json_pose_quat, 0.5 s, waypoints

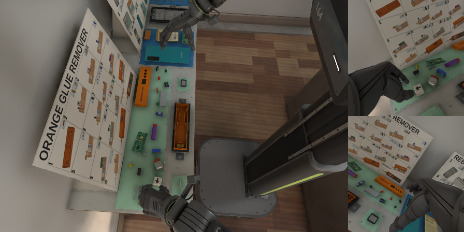R 376 -226 144, 0 21 -98, 100 0 0, 81, tips 13 -10 103, 18 89 104, 3 90 105, -11 90 102, -24 88 86. L 411 201 51, -1 -42 -91, -100 3 0, 9, tips 12 -24 105, 13 -55 106, 6 -36 62, -9 -34 56, -18 -33 50. Base. Camera 369 298 687, 1 -45 -89, -100 -6 2
{"right": {"position": [0.376, -0.226, 0.144], "rotation": [0.074, -0.705, -0.702, -0.074], "gripper": 0.081, "thumb": [0.013, -0.010, 0.103], "index": [0.018, 0.089, 0.104], "middle": [0.003, 0.090, 0.105], "ring": [-0.011, 0.090, 0.102], "little": [-0.024, 0.088, 0.086]}, "left": {"position": [0.411, 0.201, 0.051], "rotation": [0.153, 0.680, -0.701, 0.151], "gripper": 0.009, "thumb": [0.012, -0.024, 0.105], "index": [0.013, -0.055, 0.106], "middle": [0.006, -0.036, 0.062], "ring": [-0.009, -0.034, 0.056], "little": [-0.018, -0.033, 0.050]}, "base": [0.000, 0.000, 0.000]}

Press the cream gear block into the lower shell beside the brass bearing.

{"right": {"position": [0.376, -0.227, 0.144]}, "left": {"position": [0.411, 0.178, 0.033], "rotation": [0.152, 0.684, -0.698, 0.149], "gripper": 0.008, "thumb": [0.012, -0.023, 0.105], "index": [0.013, -0.056, 0.106], "ring": [-0.009, -0.033, 0.056], "little": [-0.017, -0.033, 0.049]}}
